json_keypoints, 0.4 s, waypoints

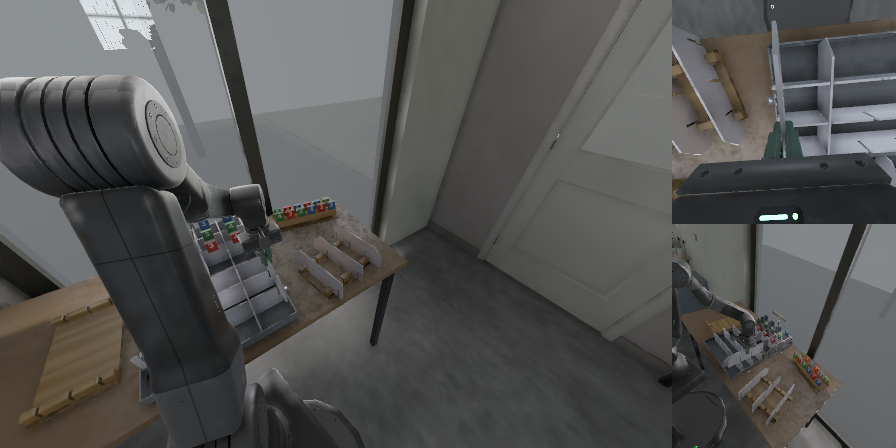R 373 -286 166, -3 1 -100, 25 97 0, 4. Base. Head -49 38. Camera -112 -66 702, 52 -59 -62, -75 -66 0
{"arm": {"points": [377.0, -286.9, 286.0, 370.4, -297.7, 166.1, 376.4, -274.7, 166.1]}, "base": [0.0, 0.0, 0.000], "head": [-0.849, 0.670]}

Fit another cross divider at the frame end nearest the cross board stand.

{"arm": {"points": [377.2, -287.7, 243.7, 370.5, -295.9, 123.8, 375.5, -276.5, 123.8]}, "base": [0.0, 0.1, 0.000]}
